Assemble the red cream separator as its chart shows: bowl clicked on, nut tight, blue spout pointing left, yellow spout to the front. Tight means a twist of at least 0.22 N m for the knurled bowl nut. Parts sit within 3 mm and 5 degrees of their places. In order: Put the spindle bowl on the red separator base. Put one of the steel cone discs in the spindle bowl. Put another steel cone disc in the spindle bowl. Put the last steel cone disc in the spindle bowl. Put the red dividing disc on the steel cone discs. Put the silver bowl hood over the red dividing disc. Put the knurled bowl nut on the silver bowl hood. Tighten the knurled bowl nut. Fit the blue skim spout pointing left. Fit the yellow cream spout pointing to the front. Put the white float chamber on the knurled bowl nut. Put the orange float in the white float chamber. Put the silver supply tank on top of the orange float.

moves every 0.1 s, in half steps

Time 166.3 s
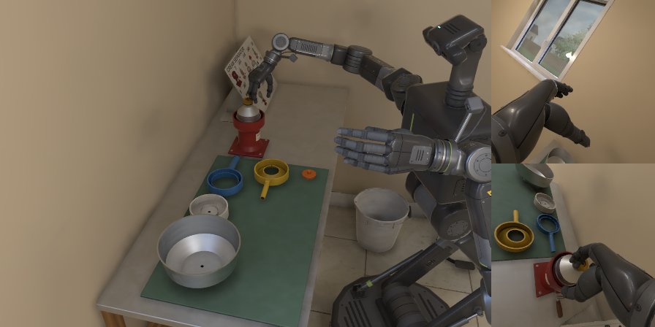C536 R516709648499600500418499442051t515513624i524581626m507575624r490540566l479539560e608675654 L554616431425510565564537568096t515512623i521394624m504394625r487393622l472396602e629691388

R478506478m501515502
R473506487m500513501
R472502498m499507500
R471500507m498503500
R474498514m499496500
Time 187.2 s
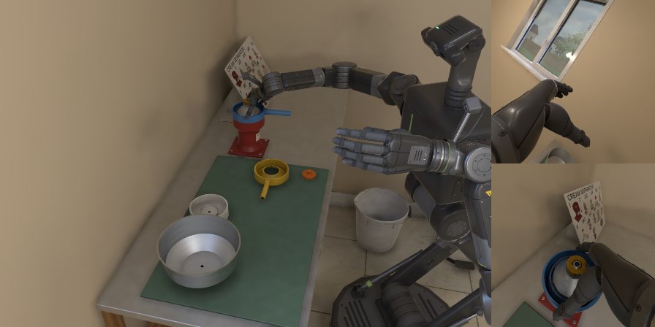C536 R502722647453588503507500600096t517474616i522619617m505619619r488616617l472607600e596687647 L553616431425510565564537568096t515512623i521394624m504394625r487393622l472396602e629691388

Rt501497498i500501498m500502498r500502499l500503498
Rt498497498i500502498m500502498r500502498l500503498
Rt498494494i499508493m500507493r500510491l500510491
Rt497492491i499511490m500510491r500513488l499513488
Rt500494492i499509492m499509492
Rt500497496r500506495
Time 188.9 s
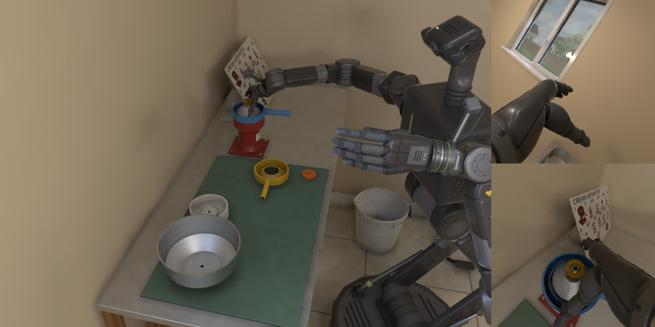C536 R502719648453588498495500600096t515464606i521630607m504631608r488631605l469625583e600685650 L553616431425510565564537568096t515512623i521394624m504394625r487393622l472396602e629691388

R503488507500464500500
R503488507500460500500
R504486505500460500500
R504486505500462500500
R503486502500462500500
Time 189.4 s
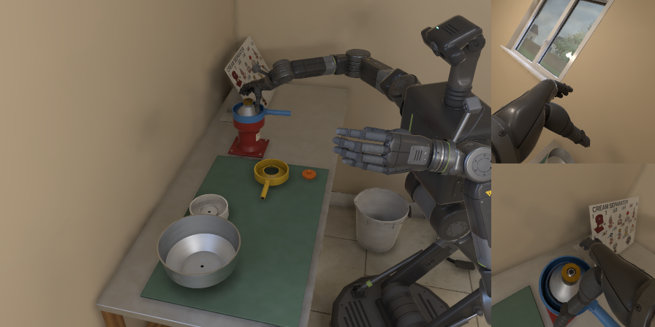C536 R503716649457589482462500592096t515464606i521630607m504631608r488631605l469625583e610678654 L553616431425510565564537568096t515512623i521394624m504394625r487393622l472396602e629691388

R503490502500460500500
R503490499499460502500
R504492498499462502500
R504494493500462500500
R503498492500462500500
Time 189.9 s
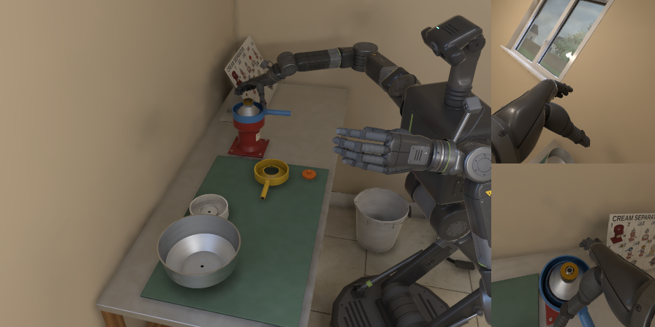C536 R504714648466588468432500573096t515464606i521630607m504631608r488631605l469625583e616673656 L554616431425510565564537568096t515512623i521394624m504394625r487393622l472396602e629691388

R502498494500462500500
R500502493500460500500
R498502492500460500500
R498506492500460500500
R497506493500460500500
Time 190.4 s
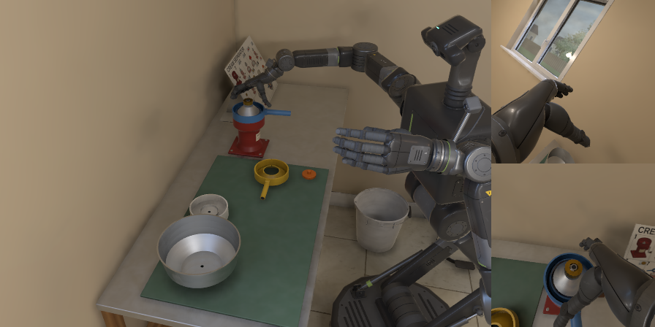C536 R505715646479588458411500545096t515464606i521630607m504631608r488631605l469625583e615674656 L554616431425510565564537568096t515512623i521394624m504394625r487393622l472396602e629691388

R496508495500460500500
R496508495500460500500
R495510497500460500500
R495510497502462501500e461522486
R494510498502462501500e454522482
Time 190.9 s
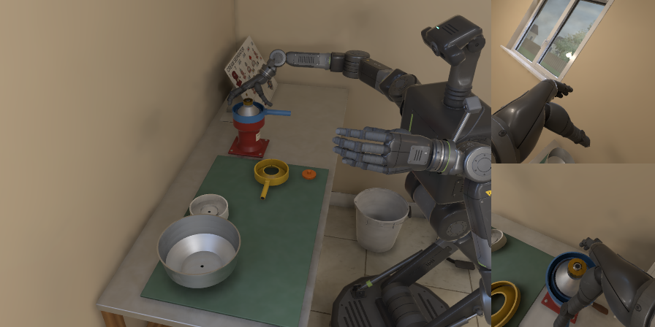C536 R504718645495588453401500511096t515464606i521630607m504631608r488631605l469625583e607680653 L553616431425510565564537568096t515512623i521394624m504394625r487393622l472396602e629691388

R496510499500462500500
R497512498500466500500
R497510498500470500500
R498510499500478500500
R498510499500486500500
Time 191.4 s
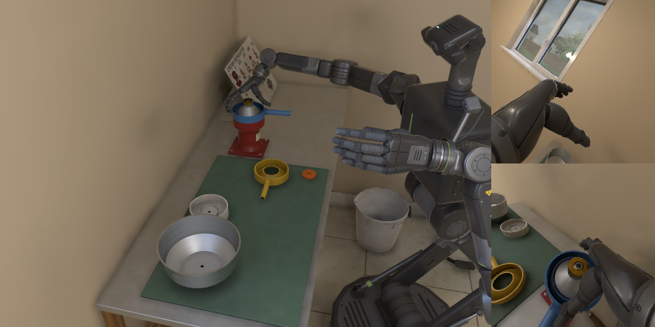C536 R504721645508588453401500483096t515464606i521630607m504631608r488631605l469625583e595685647 L553616431425510565564537568096t515512623i521394624m504394625r487393622l472396602e629691388

R500506500
hold
hold
Rt500503503i500497503m500497503r500497503l501497504
Rt500504505i500495505m500494505r500495504l501495506
Rr500495504l501495505
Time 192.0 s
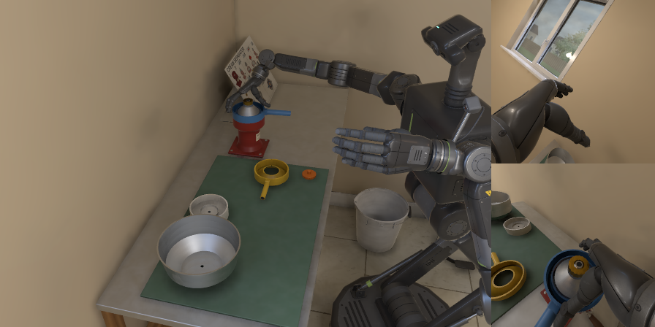C536 R504722645509588453402500481096t515466609i521627609m504628610r488628607l470623586e594685647 L553616431425510565564537568096t515512623i521394624m504394625r487393622l472396602e629691388

Rt500504503i500495504m500494504r500495504l501495505
Rt500503502i500494504m500495504r500495504l501496504
Rt500504502i500494504m500495504r500495504l501499502
Rt500498498i500495504m500496504r500495504l501498503
Ri500501500m500495504r500495504l501496504
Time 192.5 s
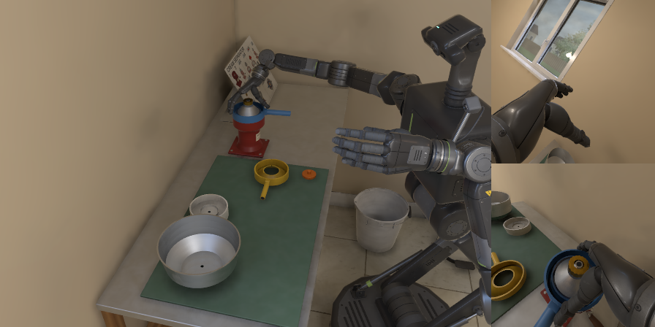C536 R504722645509588453402500481096t515469611i521621615m504620617r488621613l472618592e594685647 L553616431425510565564537568096t515512623i521394624m504394625r487393622l472396602e629691388

Rm500495504r500495503l500495504
Ri500502498m500494504r500495503l500495504
Rt500503502i500495502m500498500r500496503l500496503
Rt500510507i500491505m500496500r500499501
Rt500517510i500487506m500494500r500496501
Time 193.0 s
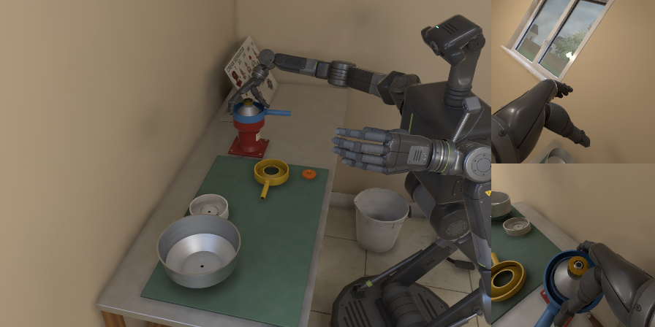C536 R503722645509588453402500481096t515469611i521618616m504617619r488616617l472611598e594685647 L553616431425510565564537568096t515512623i521394624m504394625r487393622l472396602e629691388

Rt501518509i500489505m500493501r500495502
Rt502517508i499486506m500490503r500495502l500498501
Rt502517507i499485506m501489504l500497503
Rt501517506i499484506m501488504r500495502
Ri499484506r501495502
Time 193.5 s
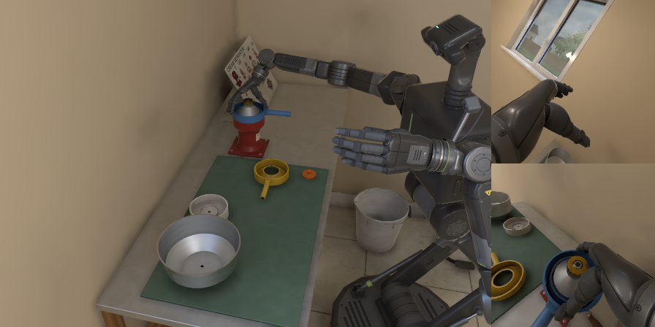C536 R503722646509588453402500481096t515476617i521617617m503617620r487615617l472608600e594685647 L553616431425510565564537568096t515512623i521394624m504394625r487393622l472396602e629691388

R502502494501500498500t500515505r501494502
hold
Ri499483506m501487503r501493502l500497502
R501498496
R501496496t499513504
R501494496501504498500
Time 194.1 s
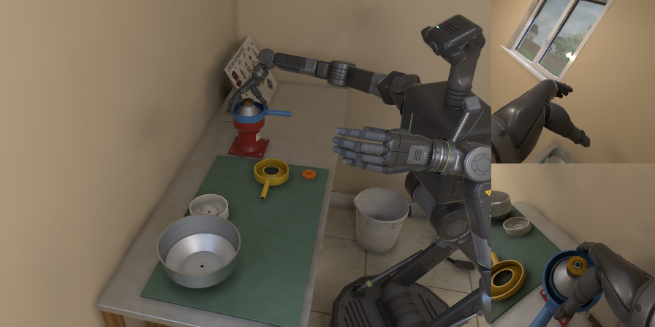C536 R503722646509588454402500481096t516476617i521617617m503617620r487615617l472606601e593685646 L553616431425510565564537568096t515512623i521394624m504394625r487393622l472396602e629691388

R503494495500512500500t497513504r501494502l500499500
R503496495500520500500
R502496497500524500500
R501496498500526500500t497512504i499483506
R501498498500528500500
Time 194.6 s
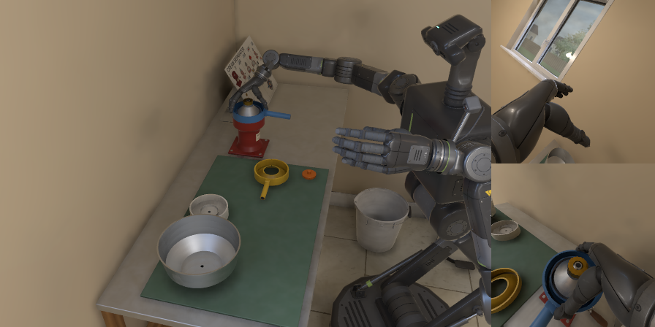C536 R503721646501588453400500497096t516476617i522617618m503616620r487615617l472606601e601683650 L553616431425510565564537568096t515512623i521394624m504394625r487393622l472396602e629691388

R501498498500532500500t496511503l500501500
R501498498498532499500
R501498498498534499500
R501498498501536498500t496510503i498483506r501493503l500498501
R502498497501536498500
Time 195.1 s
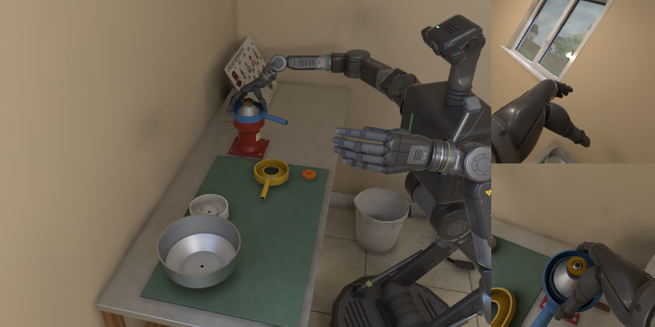C536 R503721646488588455404500526096t515476617i522617618m503616620r487615617l472607601e610678654 L553616431425510565564537568096t515512623i521394624m504394625r487393622l472396602e629691388

R501496498500536500500
R501496498500538500500t496509503r502491503
R501498498500540500500
R501498498500540500500
R502498497500540500500
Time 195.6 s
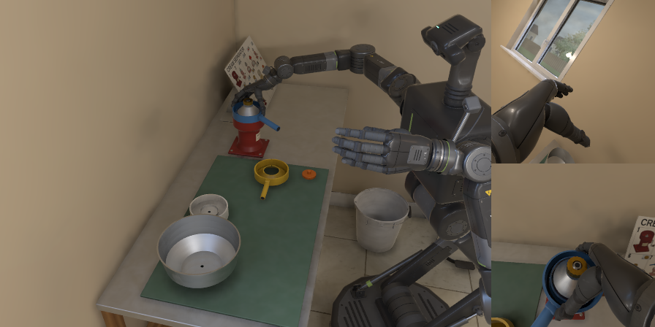C536 R502721646473588462418500557096t514476617i522617618m504616620r488615618l472606601e614675656 L553616431425510565564537568096t515512623i521394624m504394625r487393622l472396602e629691388

R502498497498540499500
R501498498498540499500
R501498498498540499500
R501498498500538500500
R502498497501538498500
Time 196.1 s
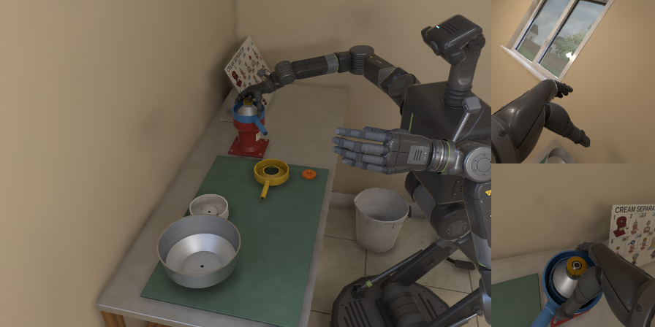C536 R502721647461588473442500582096t515476617i522616618m504616620r488614618l472606601e613676655 L553616431425510565564537568096t515512623i521394624m504394625r487393622l472396602e629691388

R502496497499538497500
R502496497498538499500
R501498498500536500500
R499498497500532500500
R499498497500530500500e473512490
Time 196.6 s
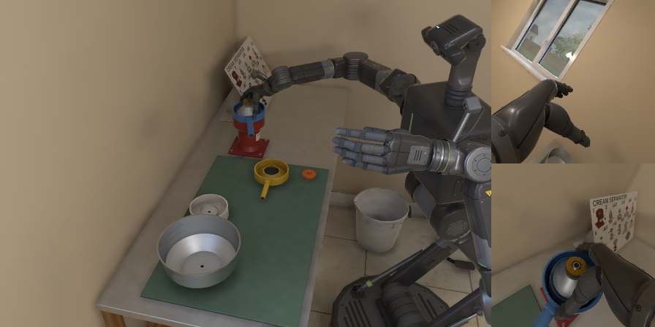C536 R502721647455588487471500596096t515475617i522616618m504616621r488614618l472605601e607681653 L553616431425510565564537568096t515512623i521394624m504394625r487393622l472396602e629691388

R501498498500530500500
R501498498500528500500t497510503m502488503r501490503l500501500
R501500498500526500500
R501498498500522500500
R501500498500516500500
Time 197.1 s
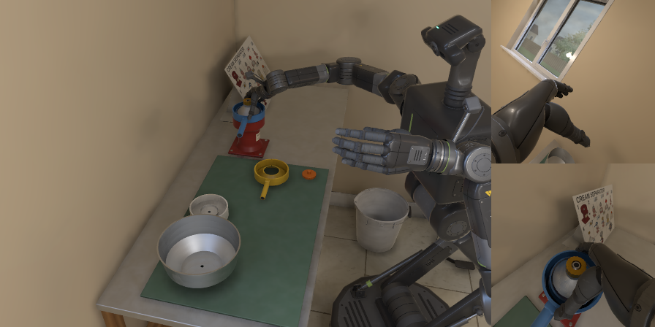C536 R502721647453588498495500600096t516476617i522616618m504616621r488614618l471607601e600684650 L553616431425510565564537568096t515512623i521394624m504394625r487393622l472396602e629691388

R500504500
R500506500
R501504498
hold
R500502500498500499500
R500502500
hold
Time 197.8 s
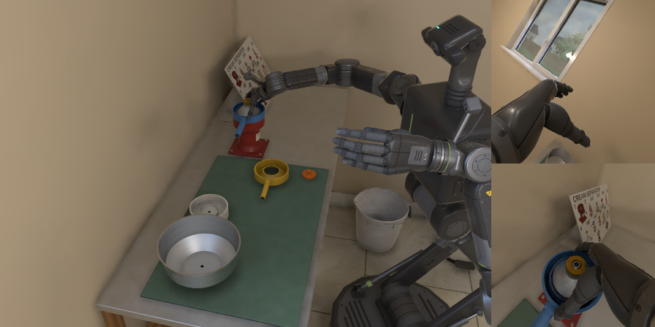C536 R502722647453588500498499600096t516475617i522617618m504616621r488614618l471607601e599685649 L553616431425510565564537568096t515512623i521394624m504394625r487393622l472396602e629691388

hold
Rt499505503i498492504m501494502r500495502
Rt499500500i500500501m500500501r500500501
Rt498500499i500501499m500501499r500501499l500501499
Rt500500499i500502498m500502498r500502498l500502498
Rt502498498i500501498m500502498r500502498l500503498
R500502500t497497498i500502498m500502498r500503498l500504498
Rt498492493i499508493m500509492r500510492l500510492
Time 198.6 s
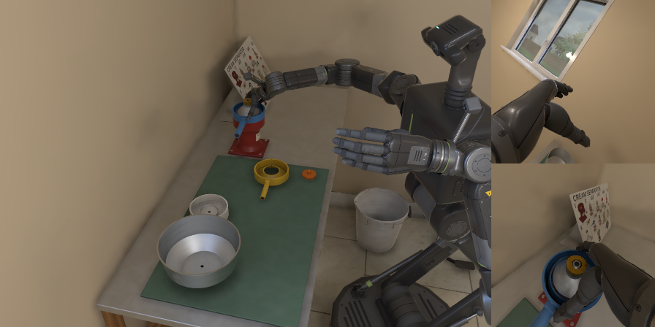C536 R502722647453588499498500600096t517472615i523620616m504619619r488617616l471610599e599685649 L553616431425510565564537568096t515512623i521394624m504394625r487393622l472396602e629691388

Rt497490489i499511490m500509491r500514488l499513488
Rt498492489i499509492m500510491r500511490
Rt500497496i499504496
Rt501500500l499504495
Rt502500501l499503496
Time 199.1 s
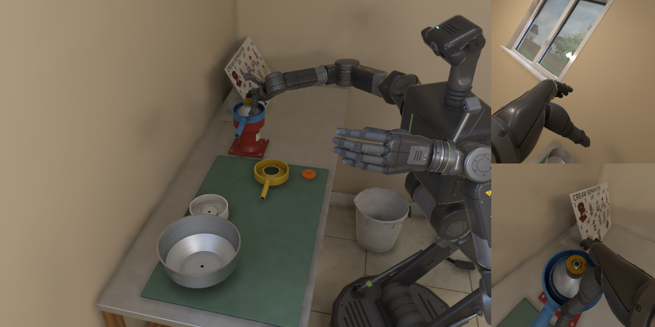C536 R502722647453588499498500600096t515464606i521630607m504631608r488631604l470623586e599685649 L553616431425510565564537568096t515512623i521394624m504394625r487393622l472396602e629691388

hold
hold
R504480501
R508460498
R512438496500498500500
R516422491500496500500
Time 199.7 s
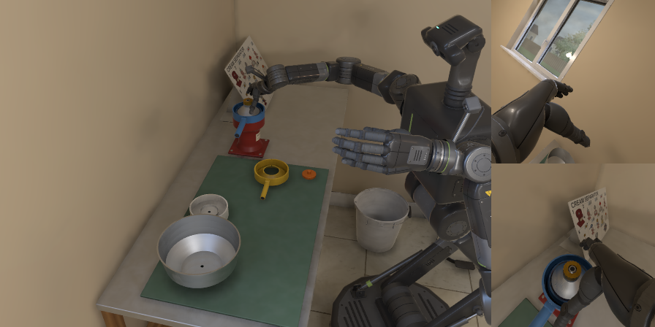C536 R504713647453588499497500600096t515464606i521630607m504631608r488631604l470623586e600684650 L553616431425510565564537568096t515512623i521394624m504394625r487393622l472396602e629691388

R520404484500494500500
R523398472500492500500
R530408451500492500500
R535436429500492500500
R536486416500490500500
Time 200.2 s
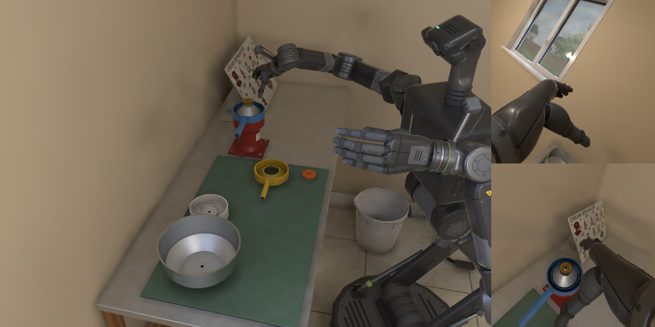C536 R511693635453588496491500600096t515464606i521630607m504631608r488631604l470623586e599680650 L553616431425510565564537568096t515512623i521394624m504394625r487393622l472396602e629691388

R534532412498490499500e498504499
R533566418499490497500
R530582426500490500500
R528592432500490500500
R526592436498490499500
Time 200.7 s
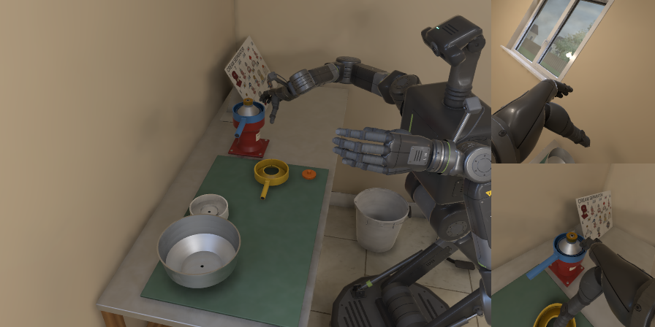C536 R519711615453588492482499598096t515464606i521630607m504631608r488631604l470623586e599683650 L553616431425510565564537568096t515512623i521394624m504394625r487393622l472396602e629691388

R525592437498490499500
R526594438498490499500
R525596440500492500500
R524592442500494500500
R521582447500494500500e482540476
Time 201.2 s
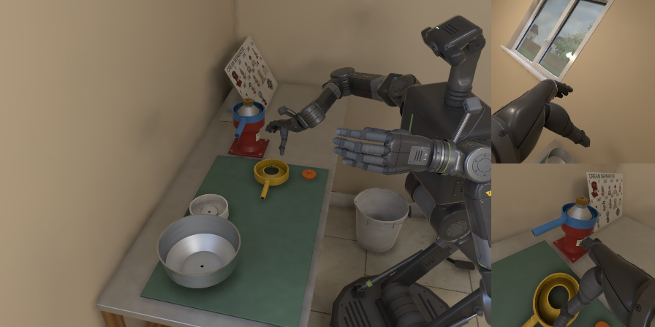C536 R526735599454588489475500597096t515464606i521630607m504631608r488631604l470623586e597694646 L553616431425510565564536568096t515512623i521394624m504394625r487393622l472396602e629691388

R517568456
R510552466
R505540477
R501520488
hold
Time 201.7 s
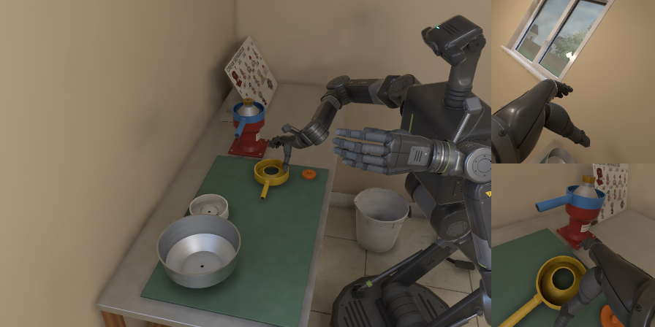C536 R528746593454588488474500597096t515464606i521630607m504631608r488631604l470623586e594701642 L553616431425510565564536568096t515512623i521394624m504394625r487393622l472396602e629691388

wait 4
R499500502
hold
R501500503
hold
hold
hold
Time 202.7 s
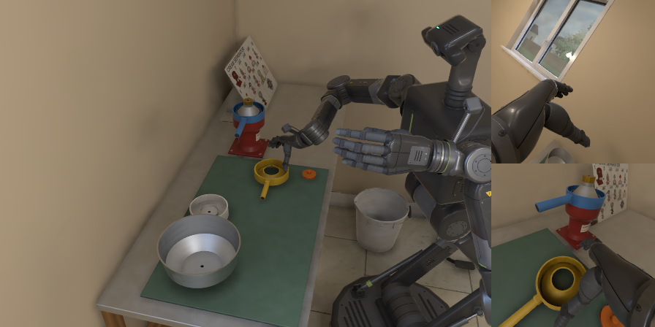C536 R528746593454588488474500597096t515464606i521630607m504631608r488631604l470623586e594701642 L553616431425510565564537568096t515512623i521394624m504394625r487393622l472396602e629691388

R488514497
R478530493
R477538492
R480538494
R485534497
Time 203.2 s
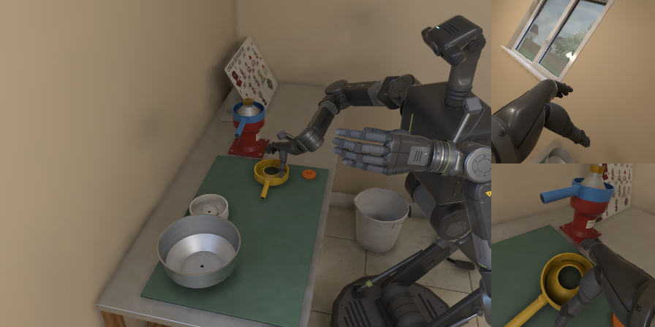C536 R523753592454588488474500597096t515464606i521630607m504631608r488631604l470623586e592705639 L553616431425510565564536568096t515512623i521394624m504394625r487393622l472396602e629691388

R491528496
R496516499
hold
hold
hold
Rt500505505i500495505m500494505r500495505l502495506
